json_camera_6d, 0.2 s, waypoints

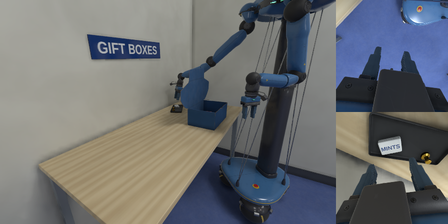R 91 -145 1629, -20 95 24, 25 29 -93, 69. L 488 25 947, 4 95 31, 98 -9 15, 44. Base. Camera 471, -4 -95 -31
{"right": {"position": [0.091, -0.145, 1.629], "rotation": [0.949, 0.121, 0.290, 0.246, 0.288, -0.926], "gripper": 0.069}, "left": {"position": [0.488, 0.025, 0.947], "rotation": [-0.168, -0.300, 0.939, 0.985, -0.091, 0.147], "gripper": 0.044}, "base": [0.000, 0.000, 0.000]}

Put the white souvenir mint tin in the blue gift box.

{"right": {"position": [0.092, -0.145, 1.629], "rotation": [0.949, 0.120, 0.293, 0.249, 0.290, -0.924], "gripper": 0.069}, "left": {"position": [0.489, 0.025, 0.947], "rotation": [-0.169, -0.303, 0.938, 0.985, -0.093, 0.148], "gripper": 0.044}, "base": [0.000, 0.000, 0.000]}
